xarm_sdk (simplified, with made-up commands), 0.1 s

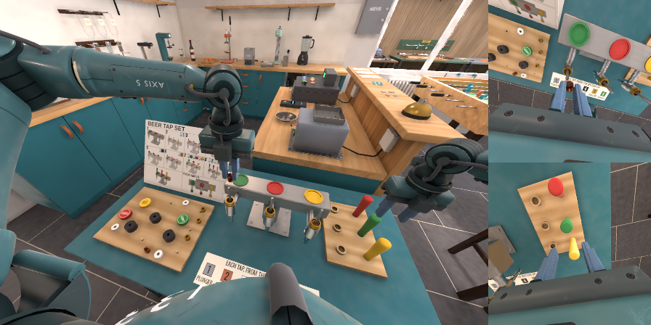R 441 -339 185, 0 0 -100, -10 -100 0, 46. L 398 109 302, 0 0 -100, -3 -100 0, 15. Base. Head 11 40. Camera 113 17 591, 75 15 -64, 19 -98 0
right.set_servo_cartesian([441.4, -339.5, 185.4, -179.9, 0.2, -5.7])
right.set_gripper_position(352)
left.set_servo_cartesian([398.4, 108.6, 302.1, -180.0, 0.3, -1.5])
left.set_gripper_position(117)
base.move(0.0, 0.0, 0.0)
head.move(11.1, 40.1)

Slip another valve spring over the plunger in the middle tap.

right.set_servo_cartesian([441.3, -339.7, 185.5, -179.8, 0.2, -5.7])
left.set_servo_cartesian([392.1, 57.5, 314.1, -180.3, 0.2, -1.5])
left.set_gripper_position(1)
base.move(-0.2, 0.2, 0.0)
